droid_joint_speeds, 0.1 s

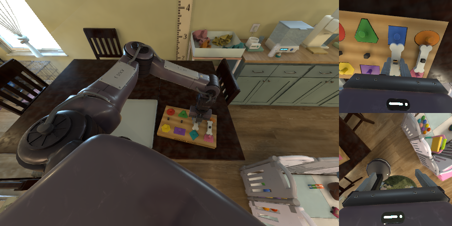R joints -15 131 8 108 -66 34 123, 431 -409 300, 0 0 -100, 0 -100 0, 110. L joints 89 25 -110 88 -69 -1 -6, 492 103 75, 0 0 -100, 35 -94 0, 23. Torso joints 885. Base. Head 35 55. Camera 116 39 670, 47 33 -82, 57 -82 0

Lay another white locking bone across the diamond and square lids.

[0.00, 0.00, 0.00, 0.00, 0.00, 0.00, 0.00, 0.00, -0.02, 0.00, -0.01, 0.00, 0.02, -0.02, 0.00, 0.83, 0.000, 0.000, 0.000, 0.00, 0.00, 0.00]
